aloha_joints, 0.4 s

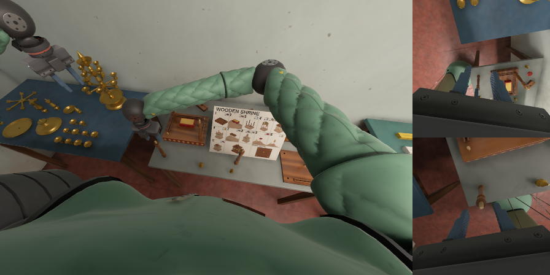R joints 78 -7 -102 104 -105 83 113, 434 335 997, 0 0 -100, 1 -100 0, 51. L joints 116 99 -107 125 91 -99 -86, 499 606 1233, 0 0 -100, 93 -38 0, 40. Torso joints 850. Base. Head 9 59. Camera 128 20 1594, 51 8 -86, 16 -99 0
[2.017, 1.729, -1.867, 2.175, 1.589, -1.720, -1.501, 0.36, 1.362, -0.124, -1.784, 1.818, -1.828, 1.445, 1.972, 0.46, 0.850, 0.000, 0.000, 0.000, 0.157, 1.023]

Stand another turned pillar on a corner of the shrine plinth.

[2.021, 1.727, -1.861, 2.173, 1.595, -1.728, -1.500, 0.36, 1.349, -0.128, -1.816, 1.799, -1.844, 1.416, 1.975, 0.46, 0.846, 0.000, 0.000, 0.000, 0.157, 1.022]
